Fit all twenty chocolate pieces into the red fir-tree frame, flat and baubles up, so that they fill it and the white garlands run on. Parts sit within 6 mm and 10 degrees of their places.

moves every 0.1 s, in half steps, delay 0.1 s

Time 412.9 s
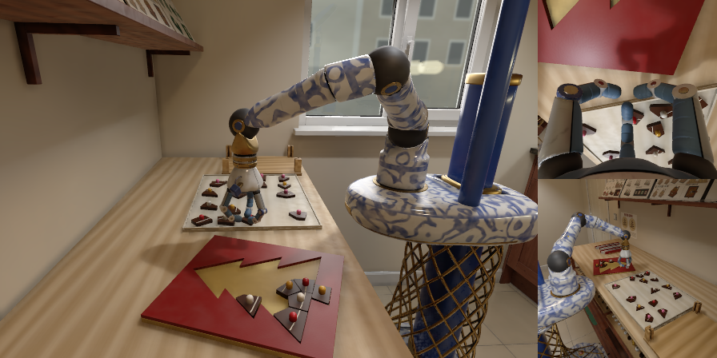C519 R483594442500600499424500566020t500482633i515509633m484509632e558500421

R446500612500512502500e434516552
R446500612502512502500e436518556
R448498614502512500500e436522562
R446498614500512500500e436524570
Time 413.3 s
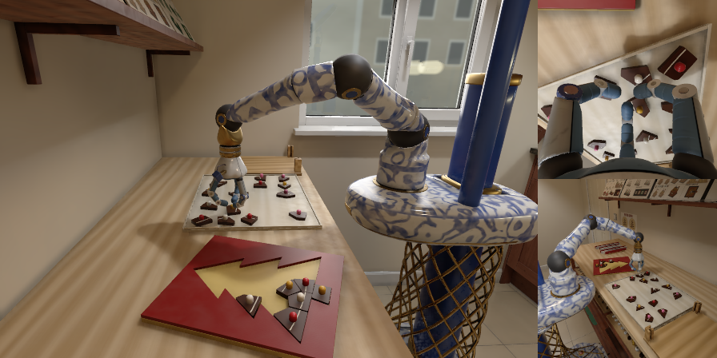C519 R472594467500600500431500572020t500482633i515509633m484509632e543504433

R446500614500512502500e440526576
R446500612500512502500e446530580
R448500612500510502500e448536588
R448500610500508502500
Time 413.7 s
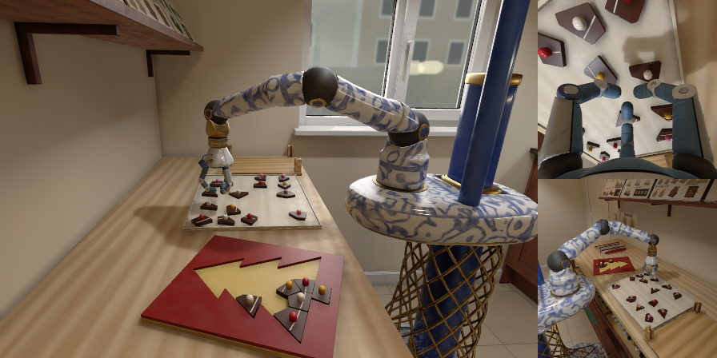C519 R460594493501600499438501578020t500482633i515509633m484509632e529510450

R450500606500508502500
R456500594500508502500
R464504576500506502500
R476514550
